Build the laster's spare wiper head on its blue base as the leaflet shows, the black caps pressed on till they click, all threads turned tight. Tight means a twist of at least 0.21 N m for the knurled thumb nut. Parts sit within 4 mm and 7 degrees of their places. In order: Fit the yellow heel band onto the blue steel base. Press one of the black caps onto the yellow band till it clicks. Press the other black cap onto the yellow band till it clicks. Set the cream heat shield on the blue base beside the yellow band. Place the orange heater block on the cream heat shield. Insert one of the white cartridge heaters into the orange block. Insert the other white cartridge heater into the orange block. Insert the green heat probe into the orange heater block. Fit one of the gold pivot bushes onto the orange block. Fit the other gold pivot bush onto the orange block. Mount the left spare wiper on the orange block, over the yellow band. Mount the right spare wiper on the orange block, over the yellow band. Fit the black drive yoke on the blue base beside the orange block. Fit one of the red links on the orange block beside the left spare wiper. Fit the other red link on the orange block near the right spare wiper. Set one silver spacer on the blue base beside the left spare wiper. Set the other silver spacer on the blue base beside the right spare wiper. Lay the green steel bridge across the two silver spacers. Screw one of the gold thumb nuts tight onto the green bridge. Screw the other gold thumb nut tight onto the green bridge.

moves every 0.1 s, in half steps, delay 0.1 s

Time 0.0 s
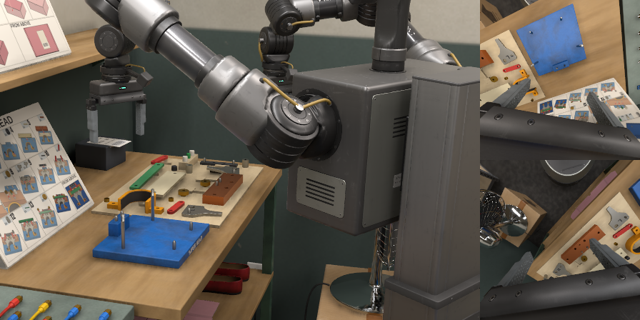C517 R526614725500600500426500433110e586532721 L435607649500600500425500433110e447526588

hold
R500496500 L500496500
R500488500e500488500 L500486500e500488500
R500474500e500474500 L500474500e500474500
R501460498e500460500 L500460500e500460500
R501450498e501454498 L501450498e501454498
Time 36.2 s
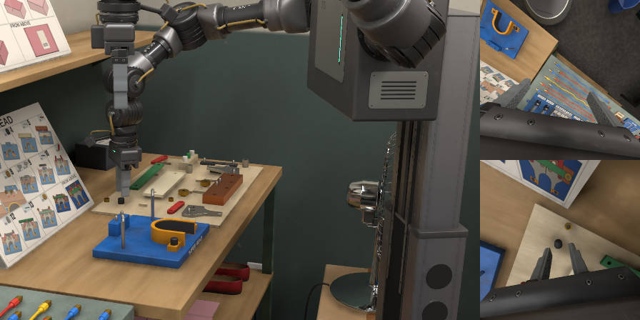C517 R428659705496600501456497590033e467553737 L452566552500600500517500401110e510485529

R496524495499470494500
R497524498499484497500
R500520500
R500512500500500500467
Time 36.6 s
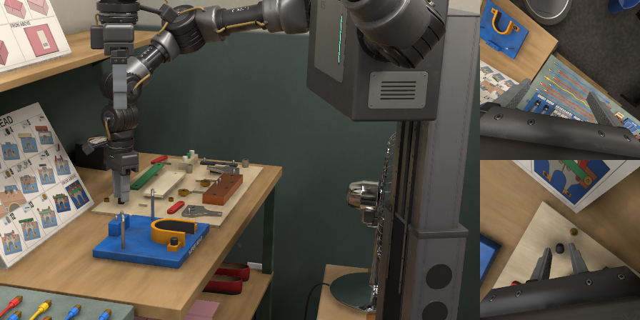C517 R427663705500600500442500581033e466555734 L452566552500600500517500401110e510485529

R500506500
hold
hold
hold
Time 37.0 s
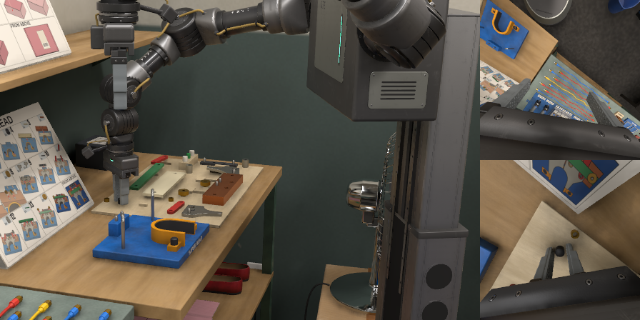C517 R427665705500600500442500581017e466557733 L452566552500600500517500401110e510485529

hold
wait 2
R503478499500498500500
R507458493500496500500
R526444471500490500500e496452514
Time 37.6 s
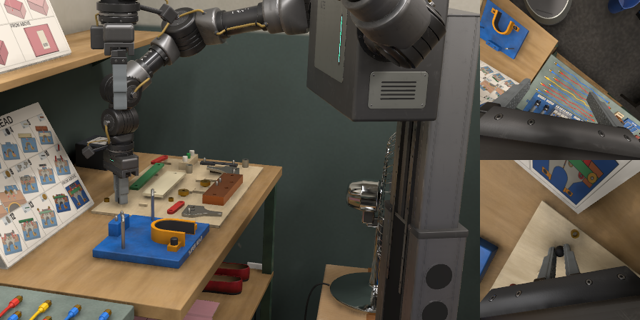C517 R427664705500600500441500581016e466556733 L452566552500600500517500401110e510485529

R552448445501484498500
R573458423501480498500
R584472409500476500500
R589484405500472500500
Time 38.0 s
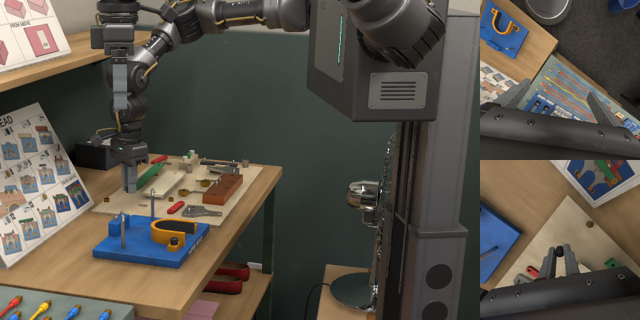C517 R436654695500600500434500575016e465548735 L452566552500600500517500401110e510485530

R589488405498470499500
R591486406499470497500
R592486404499472497500
R591486406500472500500
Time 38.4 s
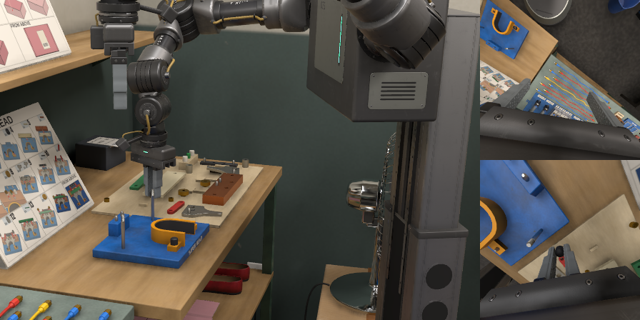C517 R453651677499600500421500561016e462548727 L452566552500600500517500401110e510485530

R588488407500474500500e487502409
R581496414500478500500e492508405
R567508429500484500500e498518418
R544526454500488500500e501524446
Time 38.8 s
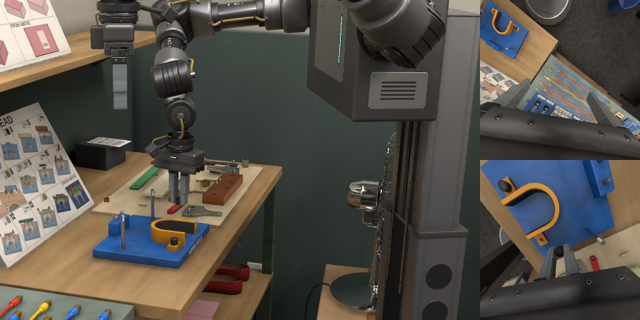C517 R470649659499600500411499546016e460548710 L452566552500600500517500401110e510485529

R520532480e504526472
R505524496498496499500
hold
R500500500500500500500
